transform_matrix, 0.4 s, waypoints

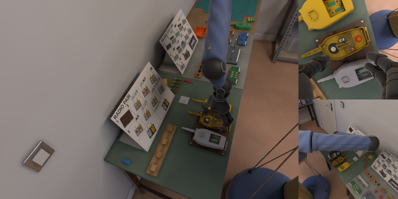R 458 -197 95, -1 1 -100, -81 59 1, 89, tips 0 -57 176, 15 55 178, -15 55 178. Base. Camera 541 371 979, 26 -57 -78, -96 -24 -15
matrix: -0.589 -0.808 -0.006 0.458 -0.808 0.588 0.013 -0.197 -0.007 0.013 -1.000 0.095; gripper: 0.089; thumb: 0.000 -0.057 0.176; index: 0.015 0.055 0.178; middle: -0.015 0.055 0.178
base: 0.000 0.000 0.000

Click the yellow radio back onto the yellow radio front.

matrix: 0.051 -0.999 -0.009 0.449 -0.999 -0.051 0.009 -0.246 -0.009 0.008 -1.000 0.095; middle: -0.015 0.054 0.178
